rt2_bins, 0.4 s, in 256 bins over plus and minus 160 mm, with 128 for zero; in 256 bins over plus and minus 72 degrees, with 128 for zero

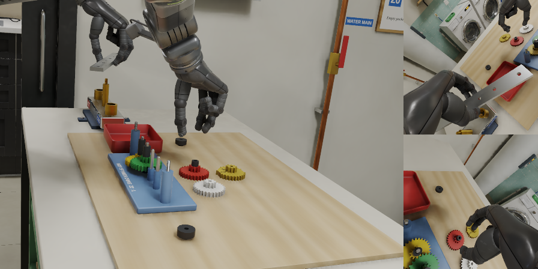R 527 17 107, -1 0 -100, 87 49 -1, 42, tips 15 18 124, 24 75 126, 7 75 125, -10 40 63, -21 38 58. L 424 322 181, 0 0 -100, -94 35 0, 23, tips 15 -27 125, 25 -64 125, 6 -65 125, -10 -43 56, -22 -42 51. Base. Camera 194 -827 355, 37 89 -28, 93 -36 10

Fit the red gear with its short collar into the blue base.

0 134 128 112 128 128 128 143 128 128 128 128 128 128 128 128 128 128 128 129 127 129 129 128 128 128 128 128 128 235 128 128 128 128 128 128 128 128 128 128 128 128 128 128 128 128 128 128
